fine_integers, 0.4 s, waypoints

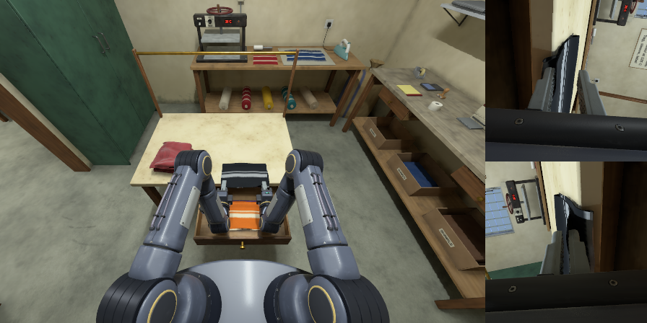R 548 -108 823, 98 1 -21, -21 0 -98, 6. L 546 91 822, 98 0 -21, 21 0 98, 26. Base. Head 0 50. Camera 51 0 1600, 64 0 -77, 0 -100 0
54759,-10763,82297,-13654,13598,-10974,607,54622,9136,82216,13623,13627,10977,2584,0,0,0,3,8716

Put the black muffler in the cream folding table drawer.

53326,-10762,82916,-13633,13571,-10987,2988,53194,9123,82889,13609,13603,10990,2735,5,0,0,16,8714
